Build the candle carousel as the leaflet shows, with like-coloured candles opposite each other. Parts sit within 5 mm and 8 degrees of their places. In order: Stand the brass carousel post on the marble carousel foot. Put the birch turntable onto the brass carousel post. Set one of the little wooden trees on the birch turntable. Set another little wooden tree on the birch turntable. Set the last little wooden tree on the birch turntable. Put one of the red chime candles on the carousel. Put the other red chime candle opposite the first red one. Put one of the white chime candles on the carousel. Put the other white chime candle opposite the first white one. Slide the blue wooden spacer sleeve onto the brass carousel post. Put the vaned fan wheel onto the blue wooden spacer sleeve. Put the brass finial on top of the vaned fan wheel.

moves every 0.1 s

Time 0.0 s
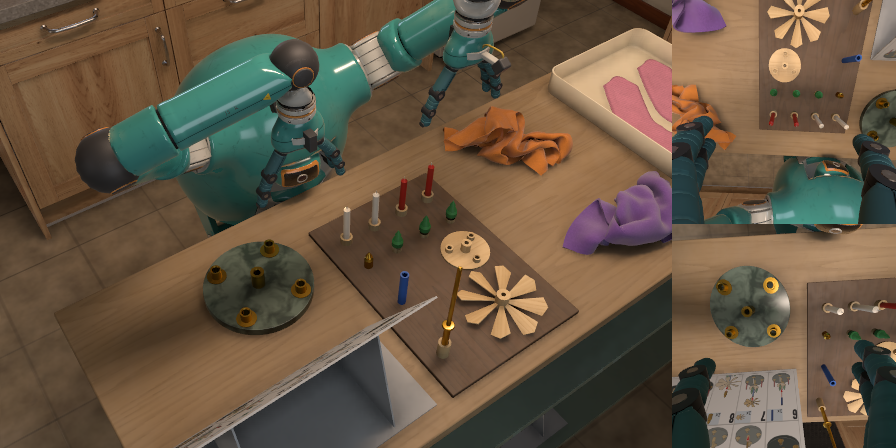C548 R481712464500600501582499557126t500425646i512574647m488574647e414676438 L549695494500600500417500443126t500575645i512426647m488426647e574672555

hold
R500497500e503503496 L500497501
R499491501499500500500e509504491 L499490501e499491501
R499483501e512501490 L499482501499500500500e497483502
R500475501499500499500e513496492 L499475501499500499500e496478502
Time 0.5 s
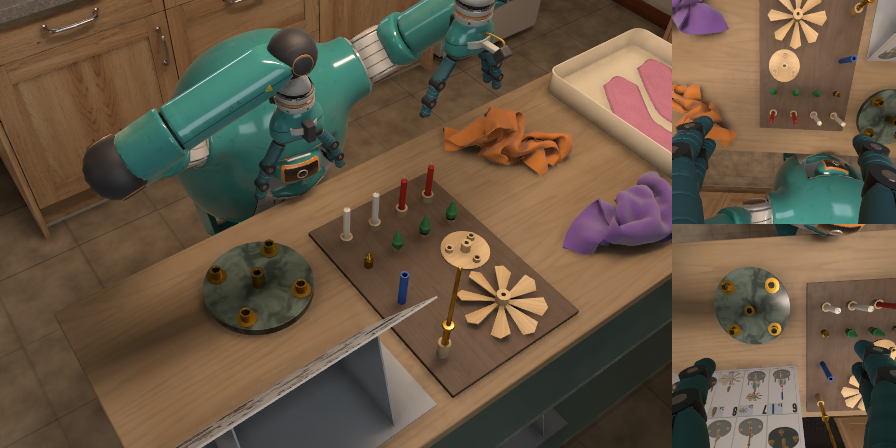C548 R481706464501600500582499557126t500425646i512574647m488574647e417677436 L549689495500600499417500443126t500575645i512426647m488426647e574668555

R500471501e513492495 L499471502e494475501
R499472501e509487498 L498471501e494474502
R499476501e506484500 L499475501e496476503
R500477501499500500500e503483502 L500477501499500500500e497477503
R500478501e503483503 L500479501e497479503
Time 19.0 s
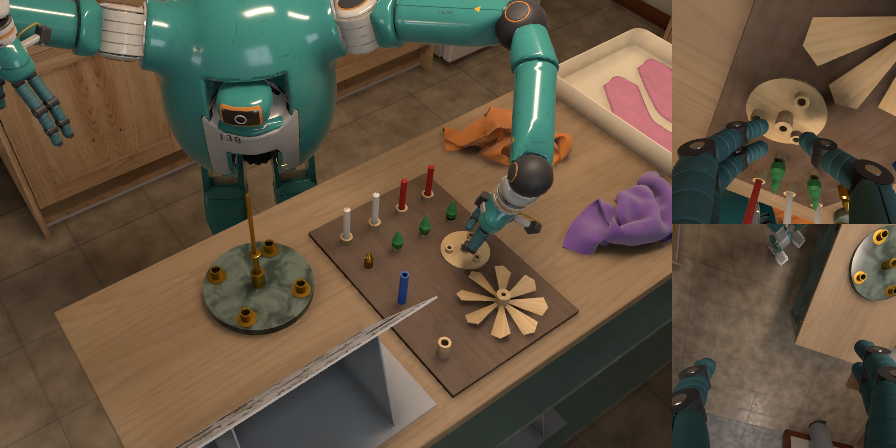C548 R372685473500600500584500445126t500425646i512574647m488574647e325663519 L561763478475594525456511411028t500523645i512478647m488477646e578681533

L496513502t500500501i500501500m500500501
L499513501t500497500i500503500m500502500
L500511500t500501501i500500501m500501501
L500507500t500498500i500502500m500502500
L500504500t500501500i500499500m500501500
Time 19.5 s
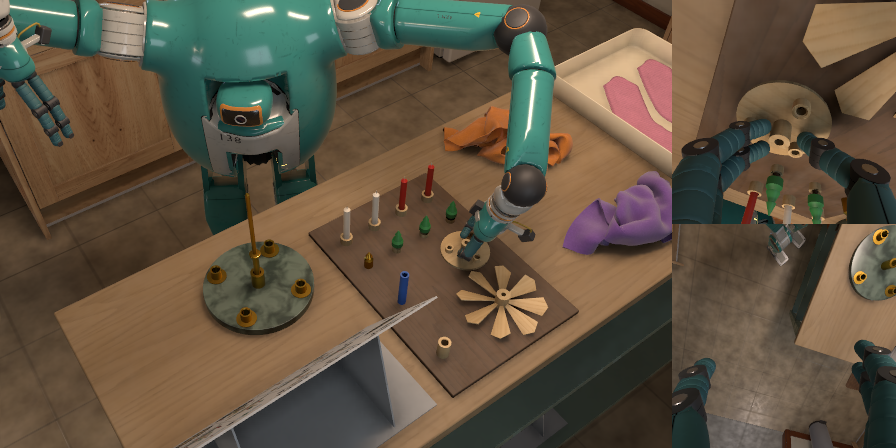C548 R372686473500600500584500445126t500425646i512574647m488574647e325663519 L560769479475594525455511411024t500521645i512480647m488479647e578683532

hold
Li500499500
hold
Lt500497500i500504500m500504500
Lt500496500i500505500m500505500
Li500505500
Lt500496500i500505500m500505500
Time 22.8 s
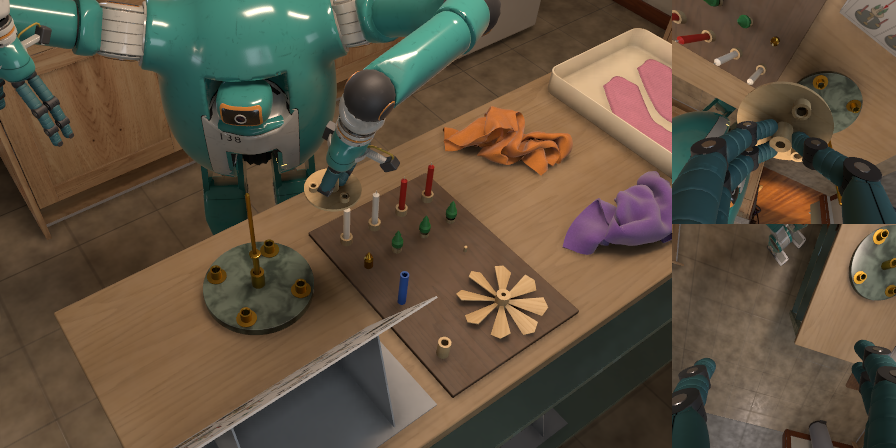C548 R372686473500600500584500445126t500425646i512574647m488574647e325663519 L492711462478595523454511412010t500514645i512486647m488487646e550659511

L453479486
L451482486499500500500
L451485487e457493484
L453491490
L458496494499500500500
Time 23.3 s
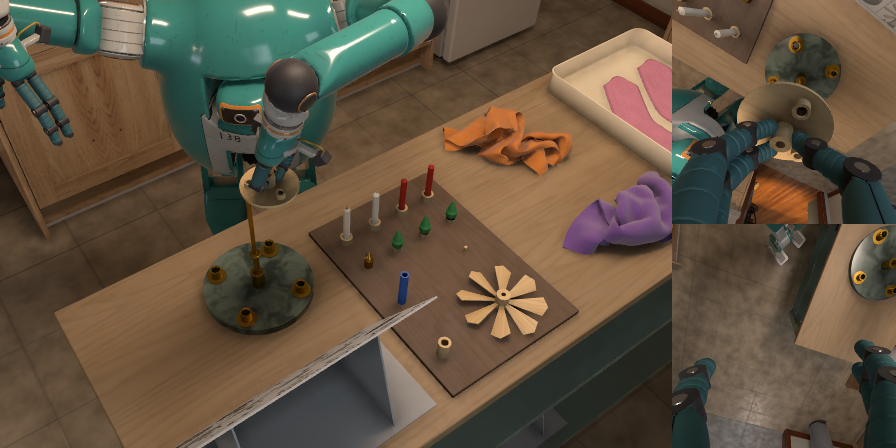C548 R372685473500600500584500445126t500425646i512574647m488574647e325662520 L466703456479595523454511412010t500514645i512486647m488487646e527655501

L468502498
L481503501
L492503502500500500500
L498501501
hold
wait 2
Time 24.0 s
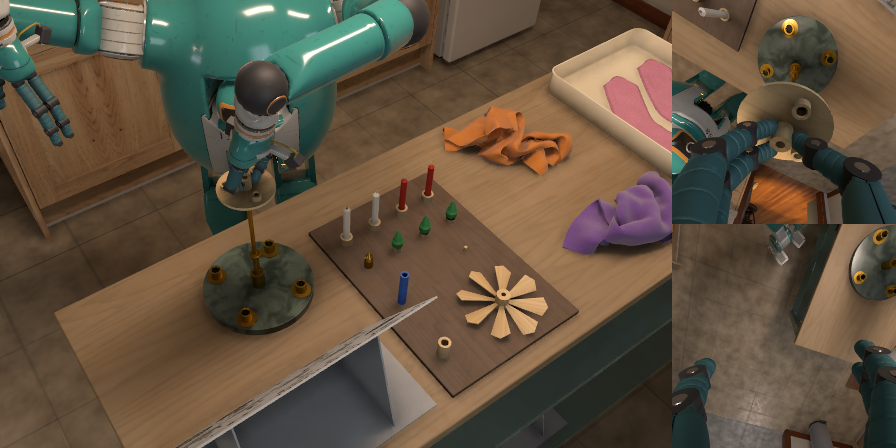C548 R372686473500600500584500445126t500425646i512574647m488574647e325662520 L459704456479595522454511412010t500514645i512486647m488487646e520656498

L500502500500502500500
L500505500500504499500
L500506500500504499500
L500506500
L500506500
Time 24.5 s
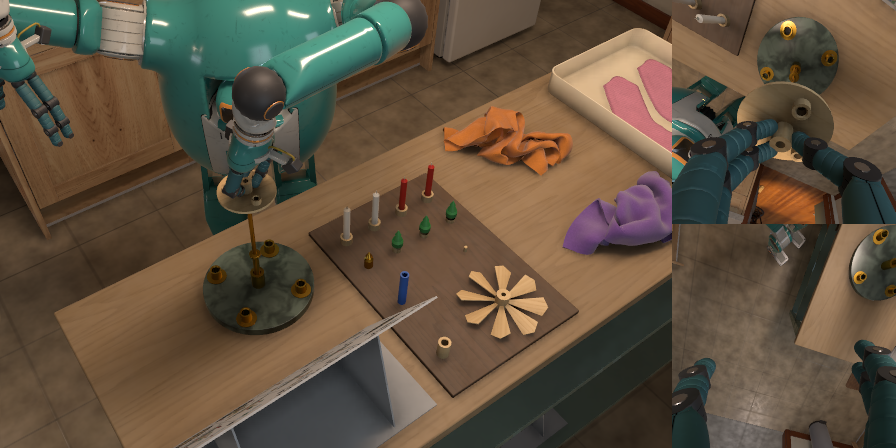C548 R372686473500600500584500445126t500425646i512574647m488574647e325662520 L459706456481595523450511414010t500514645i512486647m488487646e519657498

L500506500
L500505500
L500505500
L500504499
hold
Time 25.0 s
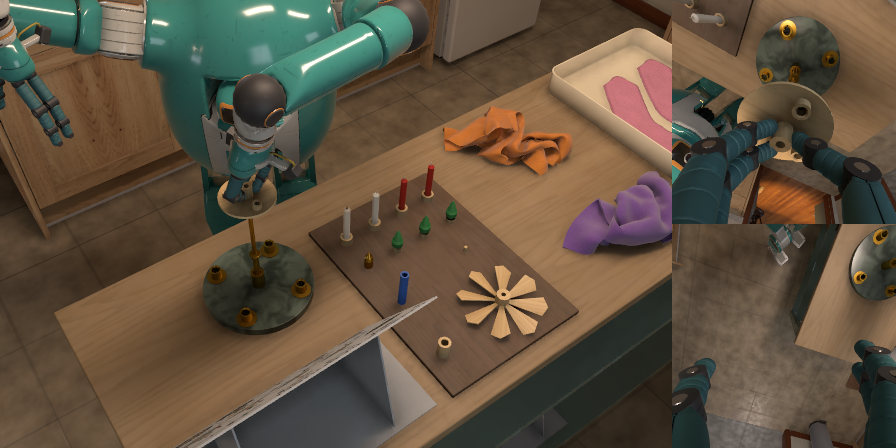C548 R372686473500600500584500445126t500425646i512574647m488574647e325662520 L459709456481595523450511414010t500514645i512486647m488487646e520658497

hold
L500501501
L500507501
L500514500
L500521499
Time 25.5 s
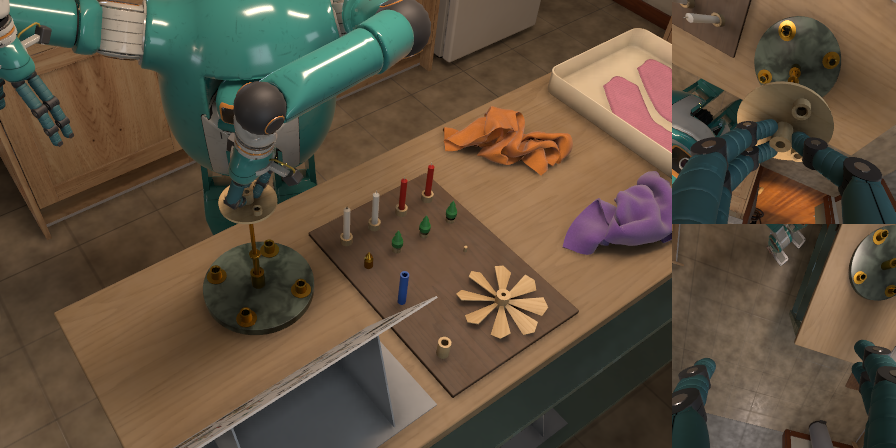C548 R372686473500600500584500445126t500425646i512574647m488574647e325662520 L459713456481595523450511414010t500514645i512486647m488487646e521659497

L500528499
L500537500e504511495
L500544500
L500548500
L500547500
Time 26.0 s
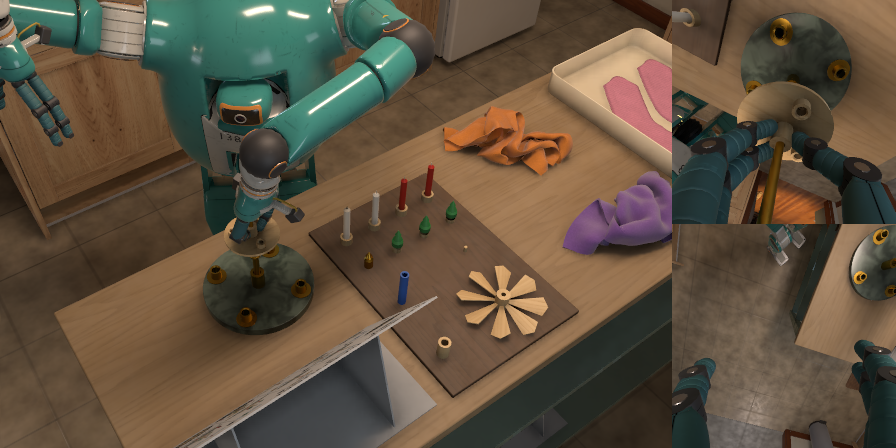C548 R372685473500600500584500445126t500425646i512574647m488574647e325662520 L459735456481595524450511414010t500514645i512486647m488488646e523667493

L500536500
L500523500
L500514500
L500509500
L500505499
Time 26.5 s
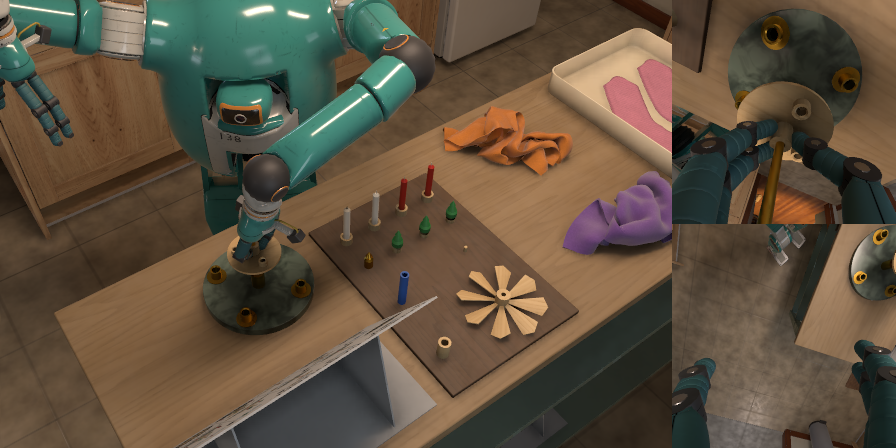C548 R372685473500600500584500445126t500425646i512574647m488574647e325662520 L459745456481595523450511414010t500514645i512486647m488488646e523673491

L500502499
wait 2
Lt500496499i500505499m500503499
Lt500501500i500501500m500501500
Lt500502500i500498500m500498500
L500502500t500503500i500497500m500497500
